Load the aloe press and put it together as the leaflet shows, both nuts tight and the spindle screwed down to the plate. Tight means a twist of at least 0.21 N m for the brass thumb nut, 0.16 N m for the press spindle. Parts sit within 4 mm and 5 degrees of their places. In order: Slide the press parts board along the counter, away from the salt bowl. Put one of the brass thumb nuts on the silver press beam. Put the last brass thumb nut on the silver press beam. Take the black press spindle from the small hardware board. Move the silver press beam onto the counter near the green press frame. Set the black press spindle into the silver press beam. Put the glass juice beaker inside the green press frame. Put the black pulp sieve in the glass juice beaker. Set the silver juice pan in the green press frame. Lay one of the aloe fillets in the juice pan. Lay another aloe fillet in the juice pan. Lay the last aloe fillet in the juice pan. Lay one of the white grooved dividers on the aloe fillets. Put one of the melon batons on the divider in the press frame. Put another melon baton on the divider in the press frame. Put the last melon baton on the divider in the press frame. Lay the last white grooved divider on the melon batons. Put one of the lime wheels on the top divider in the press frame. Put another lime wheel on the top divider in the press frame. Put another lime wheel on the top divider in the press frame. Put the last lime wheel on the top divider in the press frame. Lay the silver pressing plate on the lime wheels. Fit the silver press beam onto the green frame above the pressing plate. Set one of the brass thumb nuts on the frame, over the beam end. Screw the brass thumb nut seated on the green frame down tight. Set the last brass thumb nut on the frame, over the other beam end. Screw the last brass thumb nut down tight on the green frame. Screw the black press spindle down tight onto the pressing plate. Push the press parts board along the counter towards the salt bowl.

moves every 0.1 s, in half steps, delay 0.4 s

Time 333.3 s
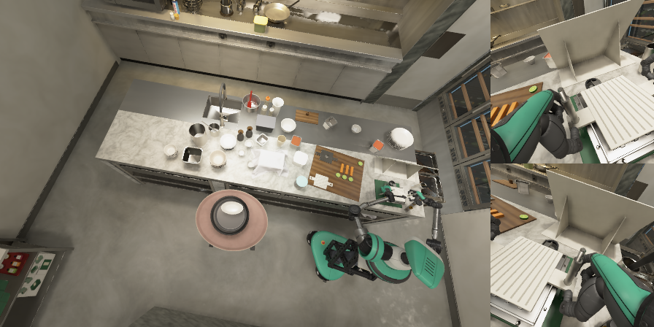C568 R905951360464593506517501599016t520525607i521567609m506545562r490543556l478542550e903923252 L852949369537593494484500401016t517475608i517433609m506455563r490457556l478458551e751921318

Rt498494499i498507499m500499506r500500503l501497503 Lt499505499i499493499m500501505r500501502
Rt498498499i497505499m500498507r500499504l500499504 Lt499503499m500502507r500502506l501502505
Rt498500499i497502500m500499507r501497505l501499503 Lm500501507r500501504l501501504
Ri498500500m500500505r500498506l501499505 Lm500500505r500503504l501502503
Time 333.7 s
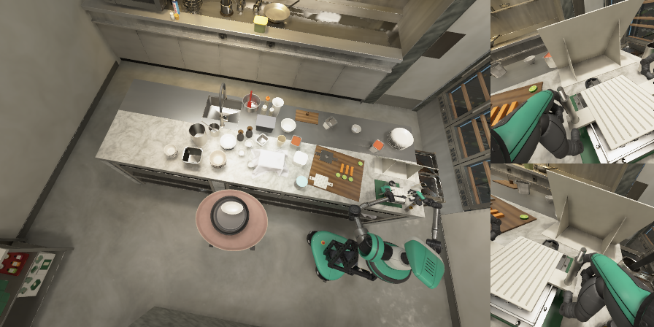C568 R905951360464593506517500599019t519522607i521569609m506545562r490543556l478542550e903923252 L852950369537593494484500401020t517478607i518431609m506455563r490457556l478458551e751921318

Ri498500500m500501504r500499505l501499504 Lt500499500m500500504r500501505l500500504
Rl500500504 Lm500500502l500500504
Rr500500502 Lr500499503
hold
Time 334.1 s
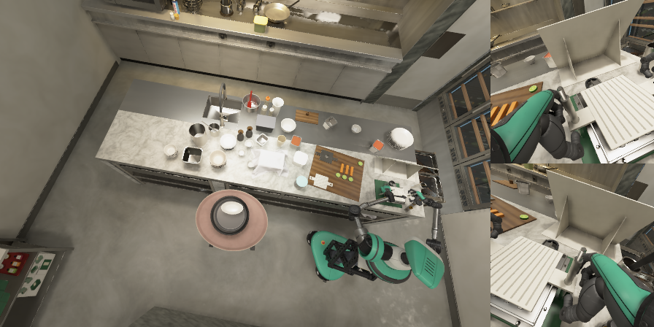C568 R905951360464593506517500599027t517518607i519576608m506543569r490542560l478540554e903923252 L852950369537593494484500401027t516482607i517424608m506457569r490459560l478460554e751921318

hold
R507482499 L494482500
R514462497 L487464501e487482510
R518434496 L480438503
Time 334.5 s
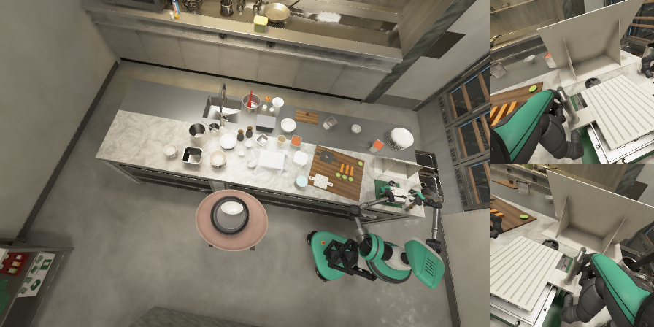C568 R905951360464593506517500599027t517518607i516576608m506544574r490540566l478539559e903923252 L852950369537593494484500401026t516482606i517424608m506457574r490460566l478461559e751921318

R518418496 L479422504
R521400496e516452513 L477406503i500501500
R523396494 L477400506
R521400496 L479404504
R517414497 L483416503
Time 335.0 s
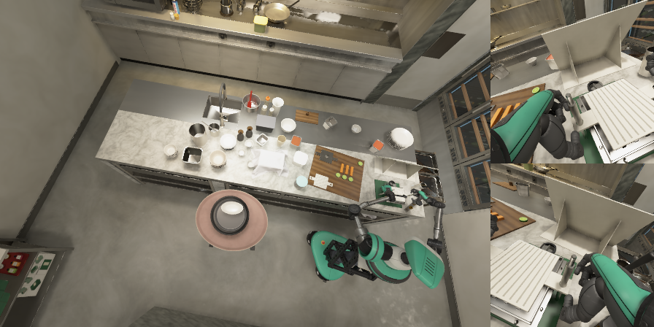C568 R908945360464593506517500599027t517518607i516576608m506544574r490540566l478539560e904921253 L850944370537593494484500401026t516482606i517424608m506457574r490460566l478461560e749918319

R513434499 L486438503
R508452497 L490456501
R504476499 L496478501
L499490501
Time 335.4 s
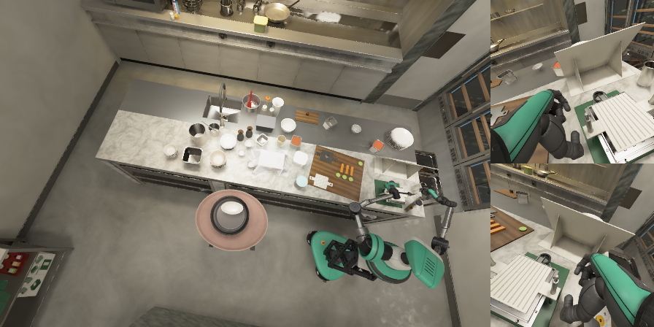C568 R912927359464593506517500599027t517518607i516576608m506544574r490540566l478539560e907911256 L846927370537593494484500401026t516481606i517425608m506457574r490460566l478461560e748911322

R500500500 L500500500
hold
hold
Lt501501501i500499502m500500501
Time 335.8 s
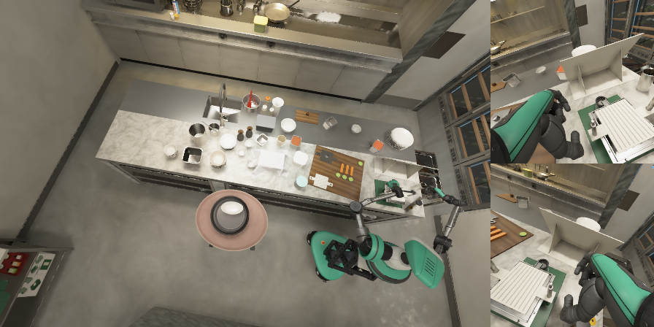C568 R914915358464593506517500599027t517518607i516576608m506544574r490540566l478539560e907906258 L844915371537593494484500401026t516481606i517425608m506457574r490460566l478461560e748907323

Lt502505508i500492510m499499512
Lt503515516i502481516m498490532
Lt499524515i504477513m499461546
Lt499524507i507481505m501441536
Lm502457516
Lt498506499i503496499m502475501
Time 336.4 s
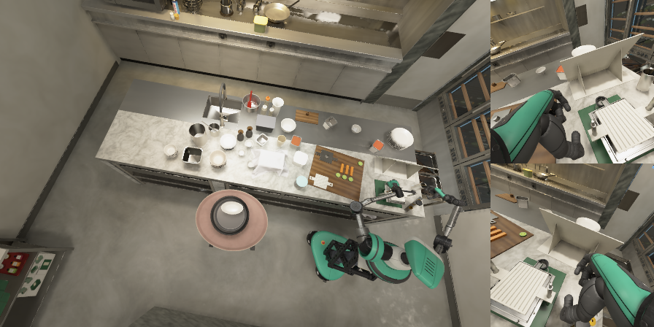C568 R914915358464593506517500599027t517518607i516576608m506544574r490540566l478539560e907906259 L844915371537593494484500401029t517483609i516422612m506457578r490460566l478461560e748907323

Lm500490499
Lt499501500
Lm500497500
hold
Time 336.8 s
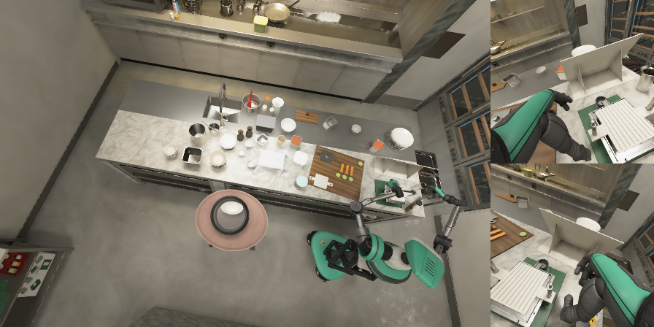C568 R914915358464593506517500599027t517518607i516576608m506544574r490540566l478539560e907906259 L844915371537593494484500401096t517510623i523395625m506404626r490460566l478461560e748907323

R500498497 L497498500t500498500i500502500m500503500
R501492487506502503500 L487492501500502500500t500493501i500507500m500509500
R503482469511506506500 L473486502501506501500t500488501i500510500m500512500
R504476439521510510500 L443488503504512504500t500485501i501508499m500512500e448494502
R504474414531514514500 L417496505506518506500t500487500i501509499m500512500
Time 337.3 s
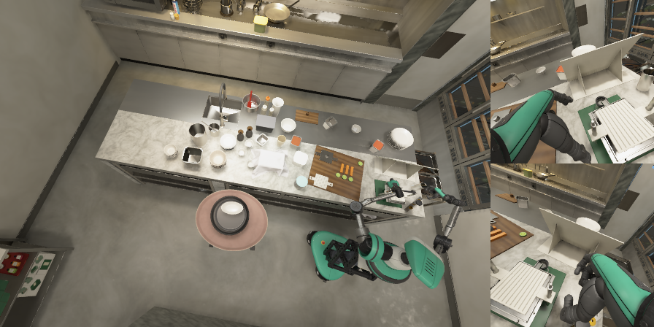C568 R914915358464593506517500599027t517518607i516576608m506544574r490540566l478539560e907906259 L844915371537593494484500401096t515512623i523396625m506394625r490460566l478461560e748907323

R505476401535516515500 L402504507504520507500t500487500i500511500m500512500
R504476400535516515500e528532347 L404510509504520507500t500486500i500512500m500512500
R501478405534516517500e512526354 L407512512507520507500t500487500i500512500m500512500
R498478411534514517500e484550385 L411520513506520506500t500490500i500512500m500512500
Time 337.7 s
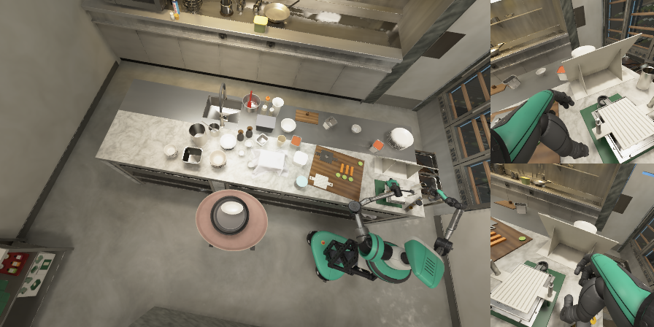C568 R915912353461591514520493598027t517518607i516576608m506544574r490540566l478539560e910910251 L838913371536593494480501402078t515500624i523408626m506406625r490460566l478461560e743907324

R500478412534514517500e454582418 L412524514506520506500t500499500i500502500m500501500
R504480411534514517500e436592434 L407528517506520506500i500501500m500501500
R507480411531514517500 L398534520507522507500t500497500i500503500m500504500
R507484422527512513500 L391536519509522506500i500505500m500505500
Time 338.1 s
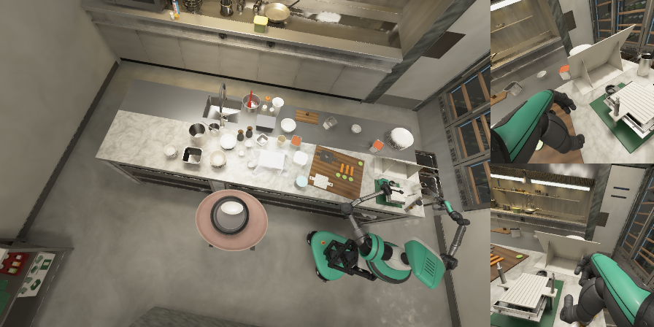C568 R916907334456580541534472590027t517518607i516576608m506544574r490540566l478539560e916918221 L819915373531595493466504406046t515483624i524422625m506422625r490460566l478461560e726908321

R505488441521510510500 L390538517509524506500t500495500
R504496467 L390538514509524506500t501487497i499507499m500506498r500500499l501500499
L391540513509524506500t500499500i500501500m500501500r500500501l501500500
L390540509509524506500i500499500
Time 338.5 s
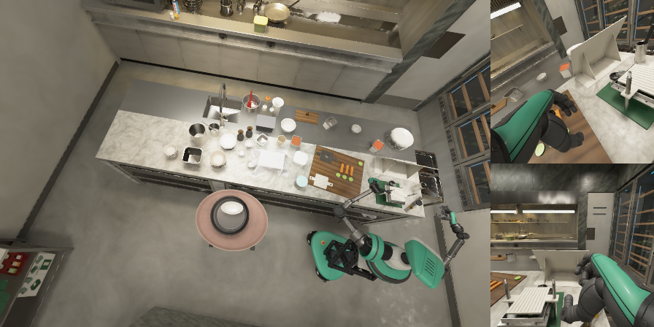C568 R916902318454563562546457578027t517518607i516576608m506544574r490540566l478539560e905935206 L800921376526596494453507412038t515480625i524427625m506427625r490460566l478461560e711909314

R501500501 L390540506508524503500
L388538502508524503500
L388538499510524504500r500500499
L388538499510524504500
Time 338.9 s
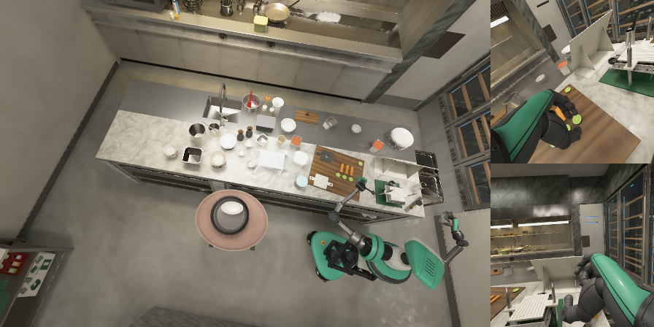C568 R917900310455555570551452571027t517518607i516576608m506544574r490540566l478539560e898941202 L778928379521598497439510422022t516470623i523434625m506433624r490460566l479461559e696908304

L387540500510524504500
L387540503508524503500
L388538505510526501500e487482484
L397536505510524501500e494494492
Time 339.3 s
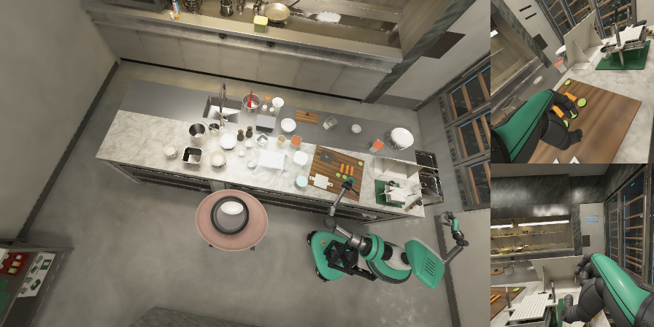C568 R917900310454555570551452571027t517518607i516576608m506544574r490540566l478539560e898941202 L756936380519598500427514434029t515475624i524431625m506431625r490460566l479461560e686904294

L405532505510522501500
L426528503506518503500
L448518504504512501500
L472510503
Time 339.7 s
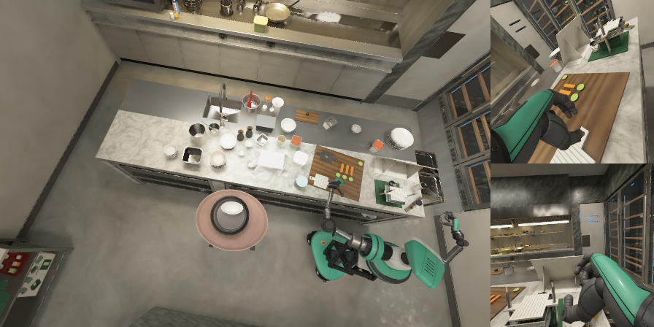C568 R917900310454555570551452571027t517518607i516576608m506544574r490540566l478539560e898941202 L733944381517598504416517448029t515475624i524431625m506431625r490460566l479461560e681900289

hold
L499500499500502500500
hold
hold
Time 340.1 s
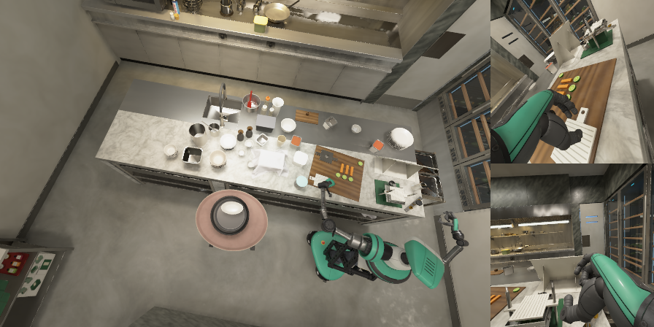C568 R917900310454555570551452571027t517518607i516576608m506544574r490540566l478539560e898941202 L719949382517598507411519459029t515475624i524431625m506431625r490460566l479461560e682902289

B500501497
B501507487
B502517471
L499502501 B503527454
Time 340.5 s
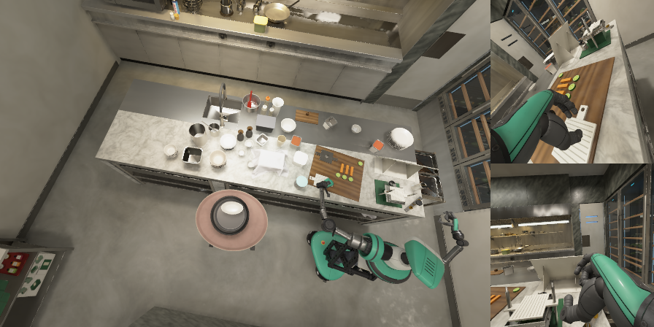C568 R917900310454555570551452571027t517518607i516576608m506544574r490540566l478539560e898941202 L716949382518598508410519461029t515475624i524431625m506431625r490460566l479461560e682902289

R490496505500500500500 L493506505 B504534440
R490496505 B506540431
B506542427
B506541429
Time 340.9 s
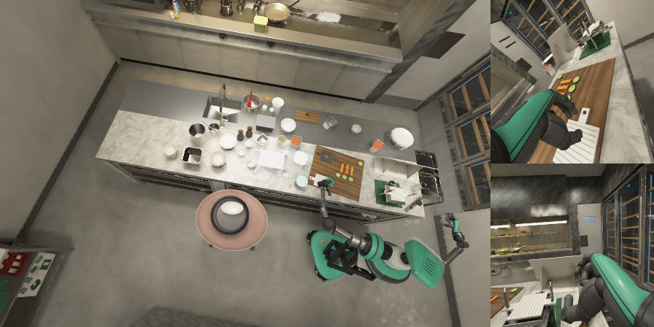C568 R918901306457555572554452569027t517518607i516576608m506544574r490540566l478539560e894941200 L720949385518598507409519464029t515475624i524431625m506431625r490460566l479461560e682902295

B505536435
B504530447
B502521462
B501511480
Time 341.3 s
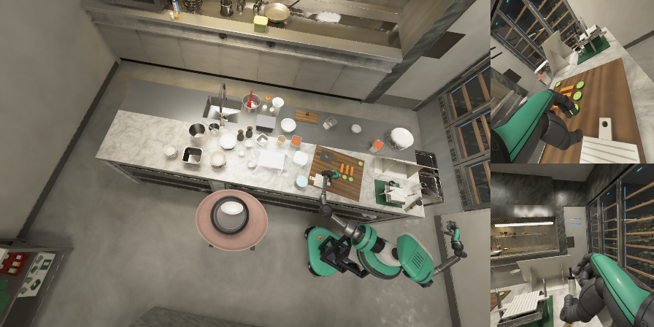C568 R915900293468555578564452560027t517518607i516576608m506544574r490540566l478539560e873942190 L732949402519598504404519479029t515475624i524431625m506431625r490460566l479461560e682903321

B499507487
B497512480
B494522462
L492502503500500500500 B493531446
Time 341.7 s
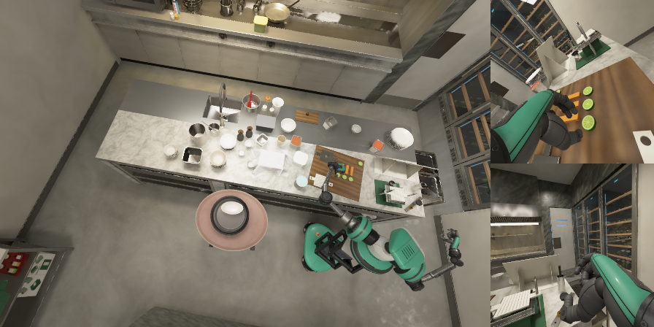C568 R912900278483555582574452548027t517518607i516576608m506544574r490540566l478539560e855942184 L751950418519598500402519496029t515475624i524431625m506431625r490460566l479461560e686903343

B491537435
B491541429
B490541429
B491538433
